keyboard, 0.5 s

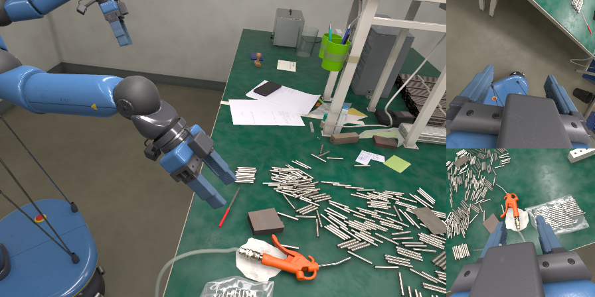R 27 399 397, 69 69 -22, -32 1 -95, 56. L -309 348 1023, 38 89 -24, 14 -31 -94, 94. Camera 641, 4 61 79, 100 -7 0

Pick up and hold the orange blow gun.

R> d39 r3 w14 k1 q2 l3
